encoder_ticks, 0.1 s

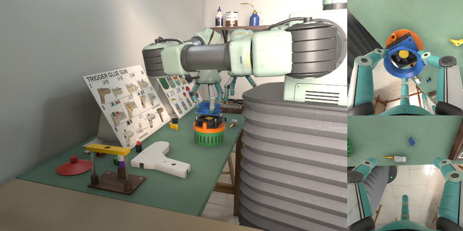R joints 107 64 -108 124 -117 100 -44, 398 -313 130, 0 0 -100, -31 -95 0, 131, tips 0 -73 146, 63 37 147, -64 36 147. L joints 86 5 -81 101 -135 123 63, 410 -58 135, -1 0 -100, 98 17 -1, 65, tips 0 37 146, 36 -22 146, -36 -22 146. Torso joints 278. Base. Camera -61 838 385, 55 -79 -27, -82 -57 -3
3261,2772,819,3454,716,3190,1547,131,0,-73,146,63,37,147,-64,36,147,3022,2108,1127,3202,515,3448,2766,65,0,37,146,36,-22,146,-36,-22,146,278,0,0,2048

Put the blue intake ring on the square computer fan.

3261,2772,819,3454,716,3190,1547,131,0,-73,146,63,37,147,-64,36,147,3012,2109,1127,3194,519,3442,2759,51,0,24,143,13,-11,140,-13,-11,139,278,0,0,2048
